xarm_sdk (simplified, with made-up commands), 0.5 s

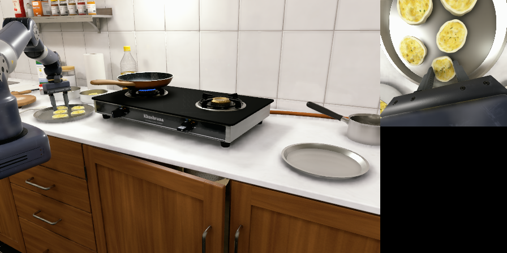R 520 457 878, -2 -13 -99, -99 11 0, 47. Base. Camera -217 -835 1242, 76 56 -33, 59 -81 -1
arm.set_servo_cartesian([520.2, 456.7, 878.1, 179.7, -7.6, -96.3])
arm.set_gripper_position(367)
base.move(0.0, 0.0, 0.0)

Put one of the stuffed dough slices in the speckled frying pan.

arm.set_servo_cartesian([520.3, 456.2, 882.9, 179.7, -7.6, -96.3])
arm.set_gripper_position(344)
base.move(0.0, 0.1, 0.0)
